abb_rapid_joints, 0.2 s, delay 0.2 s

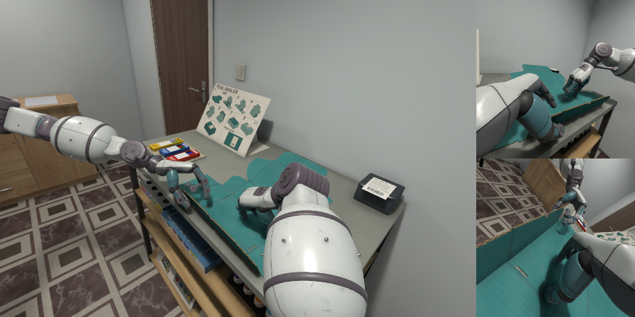R joints 65 33 -47 91 80 -70 -65, 736 -71 22, 25 6 -97, -13 99 3, 44, tips 21 14 154, 21 103 155, 8 54 93. L joints 64 61 -71 109 109 -10 -3, 639 105 50, -2 -75 -66, -90 30 -31, 26, tips 21 -26 153, 22 -91 155, 8 -54 93. Torso joints 499. Base. Camera 346 -378 509, 61 63 -48, 74 -67 5
T_ROB_R: MoveAbsJ [65.4,33.2,-47.2,90.6,79.6,-70.4,-64.6], vmax, fine, tool0;
T_ROB_R: g_MoveTo 43.8;
T_ROB_R: Set_thumb [21.0,14.4,153.6];
T_ROB_R: Set_index [21.4,103.0,154.6];
T_ROB_R: Set_middle [8.2,54.3,93.2];
T_ROB_L: MoveAbsJ [64.3,60.9,-70.9,109.4,109.5,-10.2,-2.9], vmax, fine, tool0;
T_ROB_L: g_MoveTo 26.3;
T_ROB_L: Set_thumb [20.6,-25.8,152.8];
T_ROB_L: Set_index [22.0,-90.6,154.7];
T_ROB_L: Set_middle [8.4,-54.4,93.1];
Set_torso [498.8];
Set_base [0.0,0.0,0.0];

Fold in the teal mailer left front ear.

T_ROB_R: MoveAbsJ [65.4,33.0,-47.8,89.6,79.0,-70.5,-65.0], vmax, fine, tool0;
T_ROB_R: g_MoveTo 47.1;
T_ROB_R: Set_thumb [24.0,8.4,153.8];
T_ROB_R: Set_index [23.4,97.0,155.6];
T_ROB_R: Set_middle [8.2,54.3,93.3];
T_ROB_L: MoveAbsJ [53.3,58.1,-56.1,103.5,123.1,-21.9,-18.5], vmax, fine, tool0;
T_ROB_L: g_MoveTo 26.2;
T_ROB_L: Set_thumb [19.9,-26.2,152.7];
T_ROB_L: Set_index [21.9,-90.4,154.7];
T_ROB_L: Set_middle [8.4,-54.5,93.3];
Set_base [0.1,-0.1,0.0];
